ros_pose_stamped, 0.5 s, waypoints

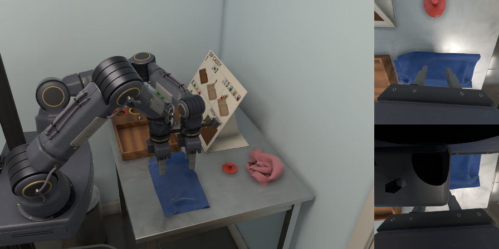R 411 -8 88, 0 1 -100, 11 -99 -1, 46. L 516 6 89, 0 0 -100, 5 -100 0, 46. Base. Camera 323 -946 900, 15 81 -56, 98 -17 2
right_pose: {position: {x: 0.4110, y: -0.0076, z: 0.0878}, orientation: {x: -0.998, y: -0.056, z: 0.000, w: 0.003}}
right_gripper: {position: 0.0461}
left_pose: {position: {x: 0.5164, y: 0.0063, z: 0.0888}, orientation: {x: -1.000, y: -0.024, z: -0.002, w: 0.000}}
left_gripper: {position: 0.0463}
base: {forward: 0.0000, left: 0.0000, turn_left: 0.000}

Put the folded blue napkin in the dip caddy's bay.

right_pose: {position: {x: 0.4262, y: -0.0020, z: 0.0185}, orientation: {x: -0.998, y: -0.064, z: 0.002, w: -0.002}}
left_pose: {position: {x: 0.5362, y: 0.0122, z: 0.0191}, orientation: {x: -0.998, y: -0.061, z: -0.004, w: -0.001}}
